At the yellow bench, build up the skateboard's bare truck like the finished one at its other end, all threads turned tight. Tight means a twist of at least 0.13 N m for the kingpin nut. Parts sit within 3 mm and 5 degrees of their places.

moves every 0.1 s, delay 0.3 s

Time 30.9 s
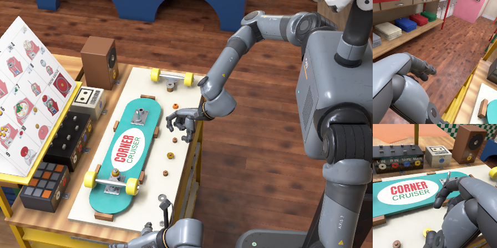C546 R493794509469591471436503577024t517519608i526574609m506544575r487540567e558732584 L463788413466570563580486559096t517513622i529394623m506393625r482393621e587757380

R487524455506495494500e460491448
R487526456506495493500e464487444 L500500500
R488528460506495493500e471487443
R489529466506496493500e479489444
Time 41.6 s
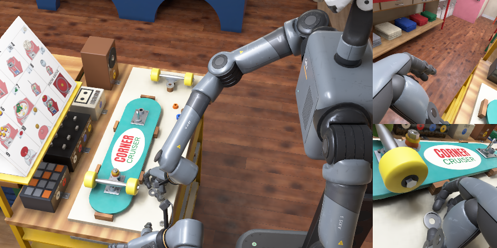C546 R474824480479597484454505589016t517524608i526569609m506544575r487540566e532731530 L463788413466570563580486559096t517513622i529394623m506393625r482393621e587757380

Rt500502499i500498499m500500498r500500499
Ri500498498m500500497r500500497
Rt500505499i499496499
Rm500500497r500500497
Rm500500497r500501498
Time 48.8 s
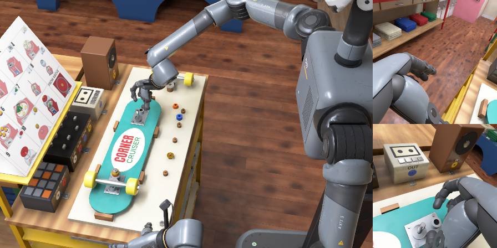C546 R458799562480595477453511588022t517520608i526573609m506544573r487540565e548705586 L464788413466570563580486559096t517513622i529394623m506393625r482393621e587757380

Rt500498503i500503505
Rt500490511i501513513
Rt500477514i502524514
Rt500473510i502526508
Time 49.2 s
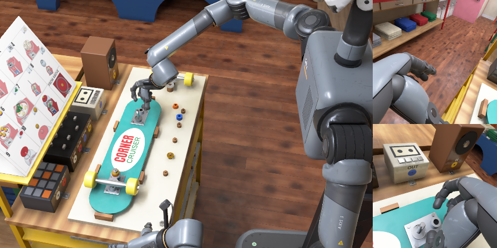C546 R458799562480595477453511588022t517520608i526573610m506544575r487540566e548705586 L463788413466570563580486559096t517513622i529394623m506393625r482393621e587757380

Rt500478503
Ri501507499
hold
hold
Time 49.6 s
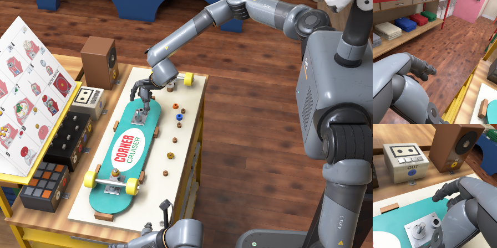C546 R458799562480595477453511588061t517495623i529602625m506544575r487540566e548705586 L463788413466570563580486559096t517513622i529394623m506393625r482393621e587757380

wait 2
R507501501499501501500t500509501i499492501
R516502504499502502500t500515501i499487501
R524503506499503503500t500517501i499485501
R529503507499503503500t500514500i499488500
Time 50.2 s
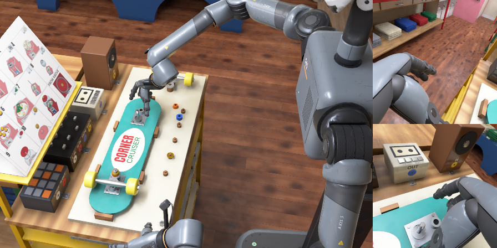C546 R458799562480595477453511588070t517488622i529605624m506544575r487540566e548705586 L463788413466570563580486559096t517513622i529394623m506393625r482393621e587757380

R533504507498504504500t500514500i499488500
R535505508498504504500t500513500i499488500
R536505508498504504500t500512500i499488500
R536505508498504504500t500500501i500499500
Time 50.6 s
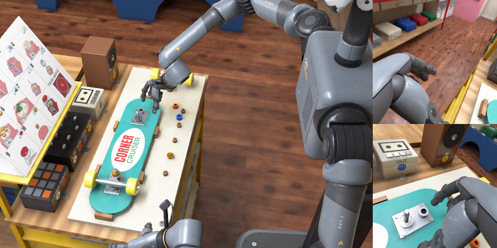C546 R471800565473593476458511590039t517509623i527585625m506544575r487540566e556703593 L463788413466570563580486559096t517513622i529394623m506393625r482393621e587757380

R536506507498504504500t501504500i500496499m500500499r500500499
R535507507498505505500t500499500i500496500m500501500r500500501
R534509507498505505500t500503500m500500501
R531511506498505505500t499500500i500500501m500500501r500500501
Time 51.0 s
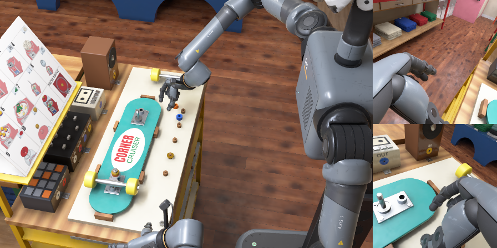C546 R486803568466591476462511592027t517517624i526577625m506544575r487540566e566701599 L463788413466570563580486559096t517513622i529394623m506393625r482393621e587757380

R522514503498504504500t500506499i500496499m500500499r500500499e506504502
R514517502499503502500t500502500i500499500m500500499r500500499
R504516500500501501500t501502500i500496500
R499514499500501501500t500505499i499493499m500500498r500500498
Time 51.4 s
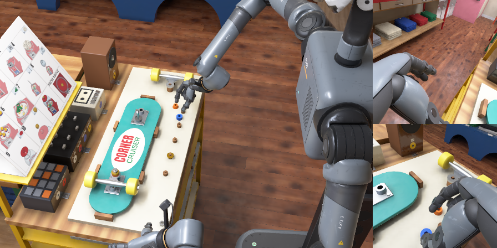C546 R499808571458587476468511594022t517520623i526573625m506544575r487540567e572701601 L464788413466570563580486559096t517513622i529394623m506393625r482393621e587757380

R498508498t500500501i500501500m500500501r500500501
Rt499499500i500503500m500500501r500500501
hold
Rt500499500
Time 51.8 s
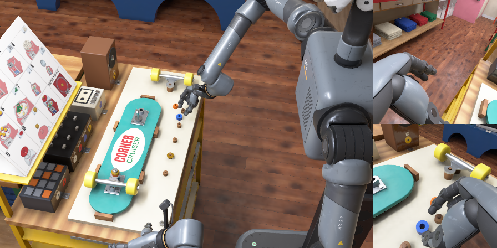C546 R500813571456586476470511595015t517524623i525567624m506544573r487540565e571705601 L463788413466570563580486559096t517513622i529394623m506393625r482393621e587757380

R499501499
R496505499
R493510498
R493512498
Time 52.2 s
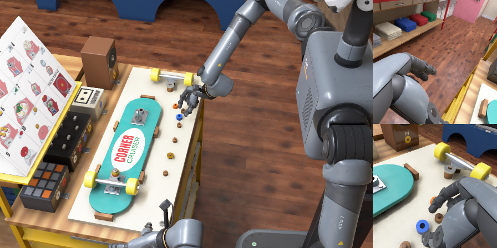C546 R500813571456586476470511595020t517521624i526571625m506544575r487540567e570705600 L463788413466570563580486559096t517513622i529394623m506393625r482393621e587757380

R495512497
R497509498
R498506499
R499503500
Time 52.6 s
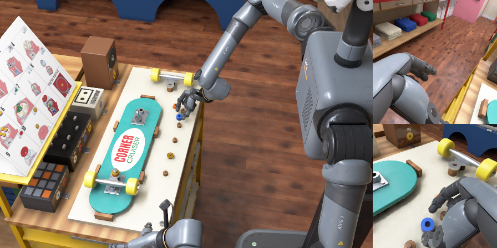C546 R497818570456587476470511595020t517521624i526571625m506544575r487540567e568710599 L463788413466570563580486559096t517513622i529394623m506393625r482393621e587757380

hold
hold
Rt500503500i500498500
Rt500506500i499496500
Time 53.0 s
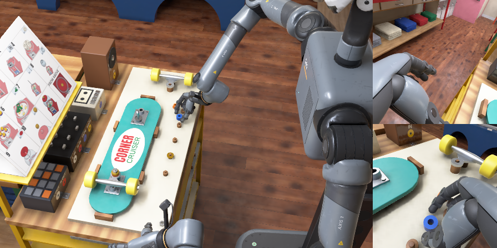C546 R496820569456586476470511595020t517521624i526571625m506544575r487540567e567711598 L463788413466570563580486559096t517513622i529394623m506393625r482393621e587757380

hold
Rt500505500i499495500
Rt500504500i499495500
Rt500504500i499495500
Rt500501499i500498499
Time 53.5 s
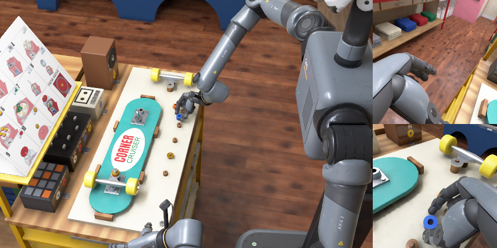C546 R497820569456587476470511595012t517527624i525567625m506544575r487540567e567711598 L463788413466570563580486559096t517513622i529394623m506393625r482393621e587757380

Rt501505498i500495498m500500498r500500498
Rt501508498i499493498m500500497r500500497
hold
Rm500500497r500500497
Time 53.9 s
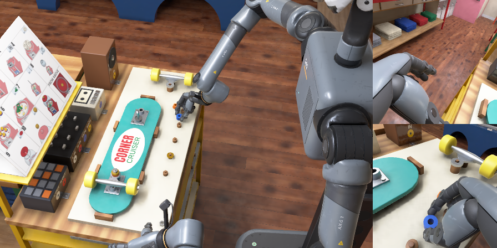C546 R497820569456587476470511595010t516528624i525565625m506544575r487540567e567711598 L463788413466570563580486559096t517513622i529394623m506393625r482393621e587757380

Rm500500497r500500497
Rm500500497
Rm500500497r500500497
R500495500
